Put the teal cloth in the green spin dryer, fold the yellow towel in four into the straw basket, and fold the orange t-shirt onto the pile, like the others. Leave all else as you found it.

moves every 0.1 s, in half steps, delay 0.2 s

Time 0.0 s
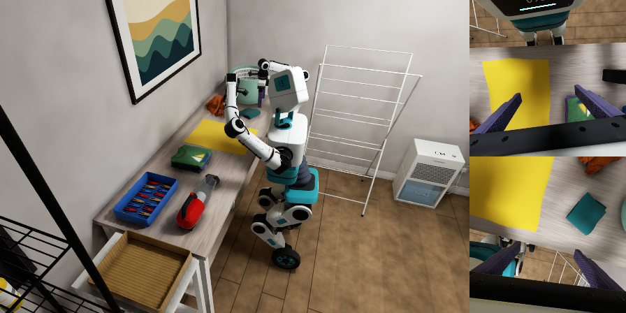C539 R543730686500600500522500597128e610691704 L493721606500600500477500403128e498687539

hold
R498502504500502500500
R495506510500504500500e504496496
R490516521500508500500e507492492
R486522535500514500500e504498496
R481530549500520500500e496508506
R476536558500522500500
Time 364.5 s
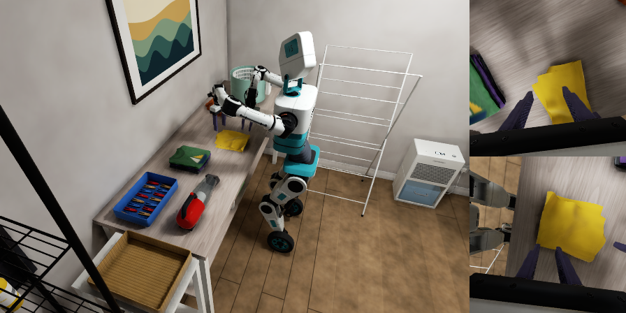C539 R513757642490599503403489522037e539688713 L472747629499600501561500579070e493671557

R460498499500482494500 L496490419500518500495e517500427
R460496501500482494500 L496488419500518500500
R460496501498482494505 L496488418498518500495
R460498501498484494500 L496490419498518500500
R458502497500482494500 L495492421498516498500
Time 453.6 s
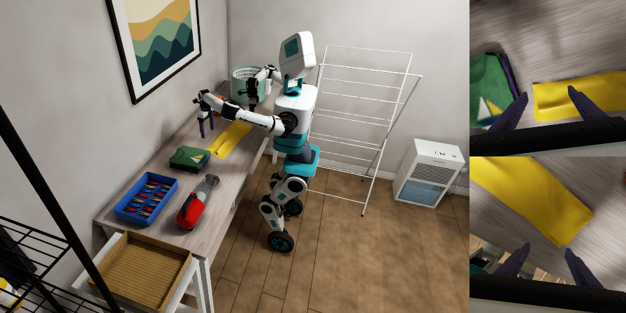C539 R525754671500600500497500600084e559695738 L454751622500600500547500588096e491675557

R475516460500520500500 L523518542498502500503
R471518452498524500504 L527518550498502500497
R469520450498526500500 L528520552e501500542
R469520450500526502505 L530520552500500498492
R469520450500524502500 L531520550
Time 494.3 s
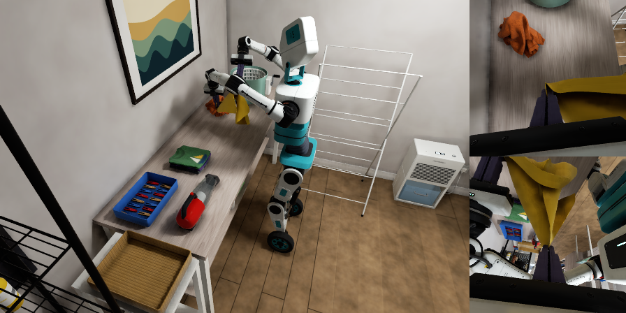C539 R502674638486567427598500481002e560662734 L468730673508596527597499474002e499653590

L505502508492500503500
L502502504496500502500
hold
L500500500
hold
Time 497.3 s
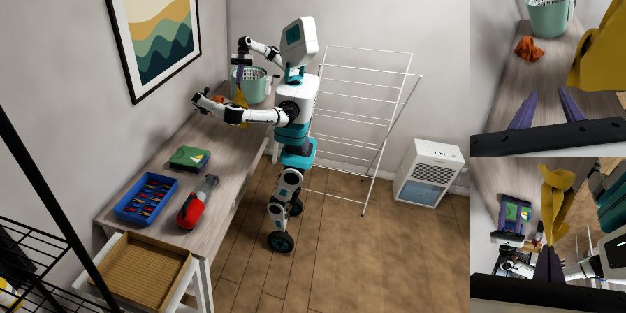C539 R502674638486567427598500481002e560663734 L462722631519568570596500473051e498667527

L526498444521504493506
L526498444521504493500
L526498444519502493500
L524496444519502493500
L524496444519504493500
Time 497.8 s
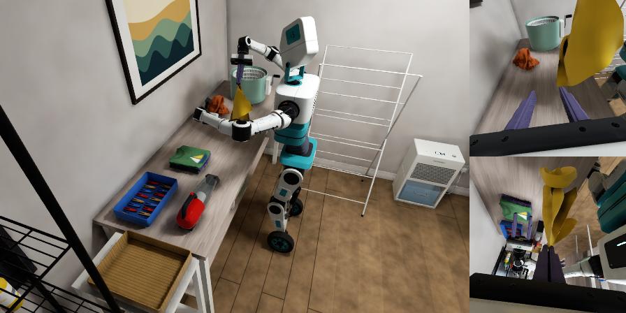C539 R502674638486567427598500481002e560663734 L469721616524553581596500472057e508677510

L524498442519504493500
L524496444518502495503
L521496453516502495500
L516498465512502495500
L507498482
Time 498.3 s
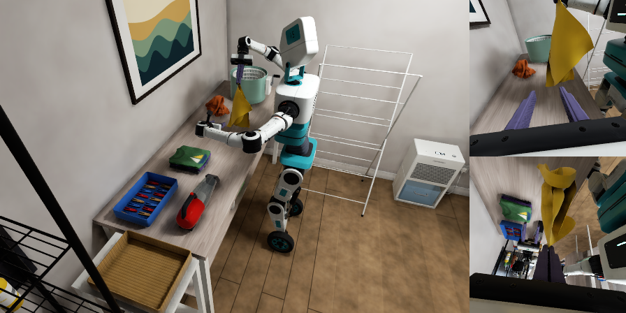C539 R502674638486567427598500481002e560663734 L475720601528537589595500470057e518683500

L502500494
hold
hold
hold
hold
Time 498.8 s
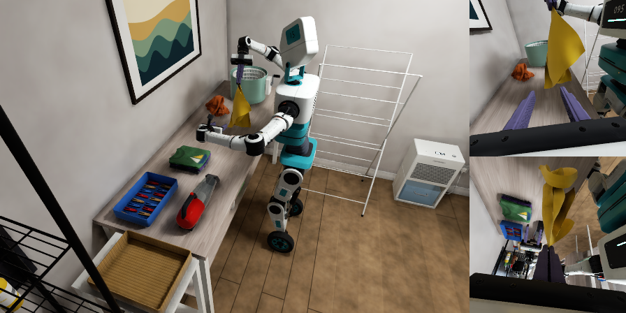C539 R502674638486567427598500481002e560663734 L476720598529534589595500469060e520684499

hold
hold
hold
hold
hold
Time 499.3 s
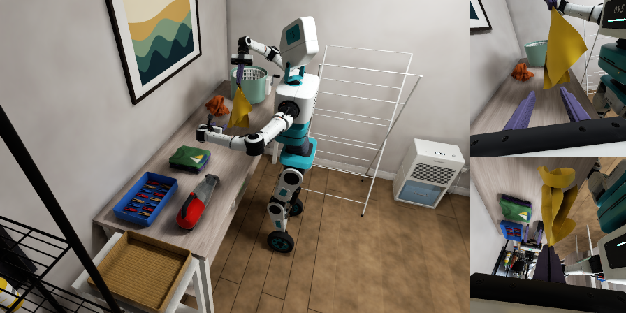C539 R502674638486567427598500481002e560663734 L476720598529534589595500469060e520684499

hold
hold
hold
hold
hold
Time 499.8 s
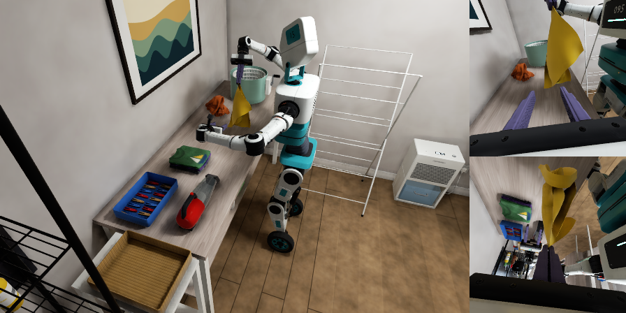C539 R502674638486567427598500481002e560663734 L476720598529534589595500469060e520684499

hold
hold
hold
hold
hold
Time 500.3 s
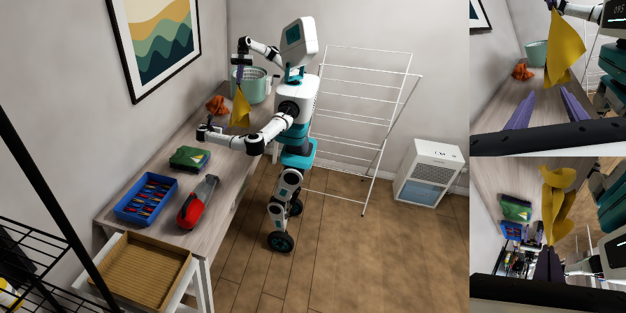C539 R502674638486567427598500481002e560663734 L476720598529534589595500469060e520684499

hold
hold
hold
hold
hold
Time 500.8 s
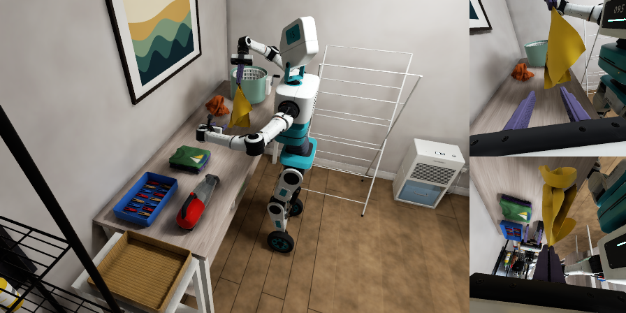C539 R502674638486567427598500481002e560663734 L476720598529534589595500469060e520684499

hold
hold
hold
hold
hold
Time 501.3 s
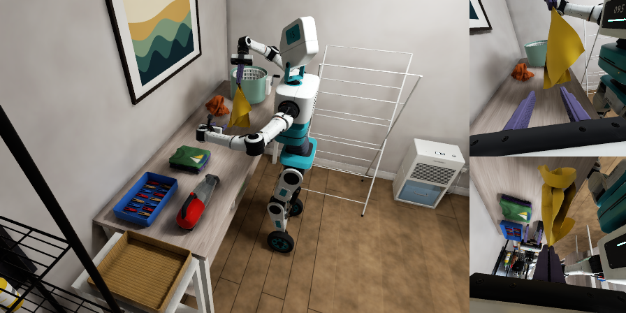C539 R502674638486567427598500481002e560663734 L476720598529534589595500469060e520684499

hold
hold
hold
hold
hold
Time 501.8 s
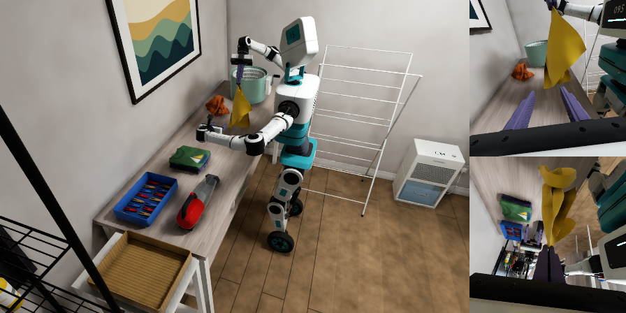C539 R502674638486567427598500481002e560663734 L476720598529534589595500469060e520684499

hold
hold
hold
hold
hold
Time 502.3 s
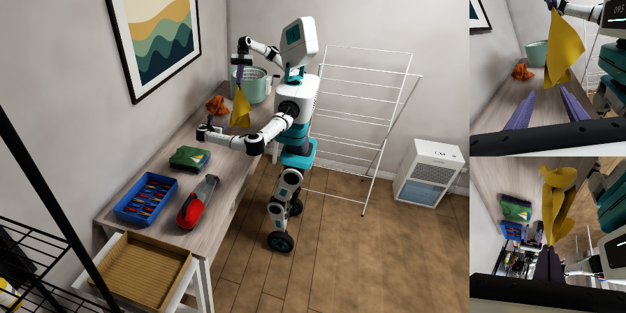C539 R502674638486567427598500481002e560663734 L476720598529534589595500469060e520684499

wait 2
R498500502
R496500502500502500500 L498500502
R494500504500504500500 L496498502502498500500
R490500505500506500500 L494496502502496500503
R485500507500506500500 L494496504500494500500
